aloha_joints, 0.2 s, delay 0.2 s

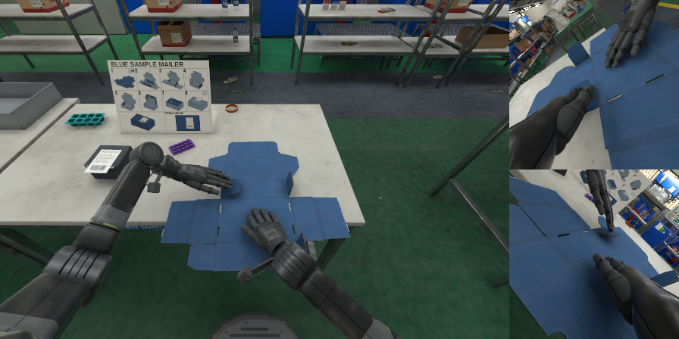R joints 4 17 -46 119 -9 -69 32, 351 -22 772, 13 4 -99, 93 34 14, 31, tips 56 104 74, 27 144 96, 5 156 98, -18 145 96, -40 123 85. L joints 37 24 -21 72 69 -85 -62, 509 182 810, -4 -7 -100, -24 97 -6, 29, tips 55 -104 74, 27 -144 96, 4 -151 106, -18 -145 98, -40 -124 84. Torso joints 314. Base. Head 0 46. Camera 83 1 1404, 68 0 -74, 0 -100 0
[0.652, 0.415, -0.373, 1.263, 1.205, -1.476, -1.086, 0.30, 0.055, -0.104, 0.074, 0.027, -0.144, 0.096, 0.004, -0.151, 0.106, -0.018, -0.145, 0.098, -0.040, -0.124, 0.084, 0.071, 0.300, -0.797, 2.075, -0.149, -1.203, 0.551, 0.33, 0.056, 0.104, 0.074, 0.027, 0.144, 0.096, 0.005, 0.156, 0.098, -0.018, 0.145, 0.096, -0.040, 0.123, 0.085, 0.314, 0.000, 0.000, 0.000, 0.001, 0.802]

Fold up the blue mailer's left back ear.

[0.641, 0.393, -0.390, 1.231, 1.183, -1.432, -1.124, 0.31, 0.055, -0.104, 0.074, 0.027, -0.144, 0.097, 0.004, -0.155, 0.098, -0.018, -0.144, 0.098, -0.040, -0.124, 0.084, 0.086, 0.294, -0.798, 2.054, -0.107, -1.243, 0.534, 0.17, 0.056, 0.104, 0.074, 0.029, 0.139, 0.102, 0.005, 0.144, 0.111, -0.018, 0.142, 0.101, -0.040, 0.123, 0.085, 0.313, 0.000, 0.000, 0.000, 0.003, 0.801]
